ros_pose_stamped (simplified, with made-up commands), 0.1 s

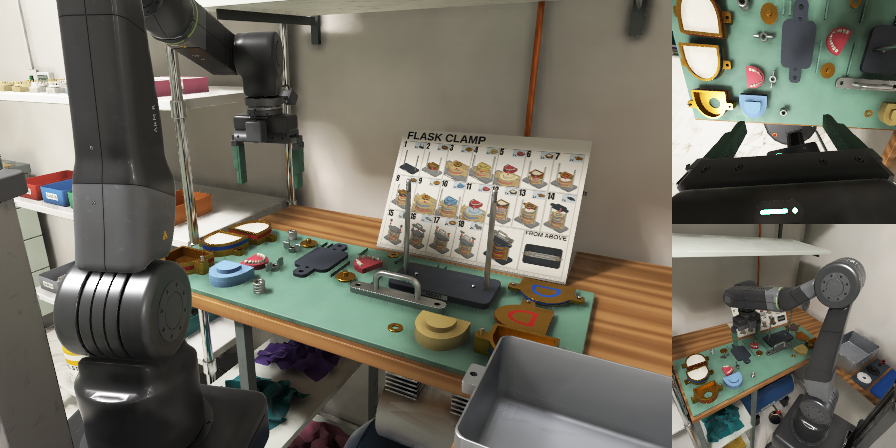R 462 -44 223, 0 -1 -100, -18 -98 1, 110. Base. Camera -401 -358 448, 92 20 -33, 20 -98 -2
pose: {position: {x: 0.4616, y: -0.0443, z: 0.2227}, orientation: {x: 0.996, y: -0.089, z: 0.000, w: 0.003}}
gripper: {position: 0.1100}
base: {forward: 0.0000, left: 0.0000, turn_left: 0.000}

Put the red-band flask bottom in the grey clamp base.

pose: {position: {x: 0.4734, y: 0.0040, z: 0.1923}, orientation: {x: 0.994, y: -0.111, z: -0.001, w: 0.003}}
base: {forward: 0.0000, left: 0.0001, turn_left: 0.000}
